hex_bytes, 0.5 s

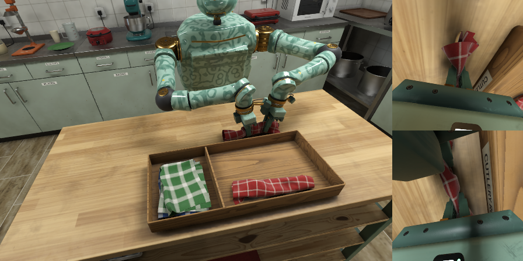R 187 577 678, 19 98 5, 17 2 -98, 8. L 265 576 699, -19 98 -4, 18 0 -98, 7. Base. Camera 606, -4 63 77, 100 6 0

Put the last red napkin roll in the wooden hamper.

8577EC5F57E781382BF3F7848205EB8047FF84AF1E800800800
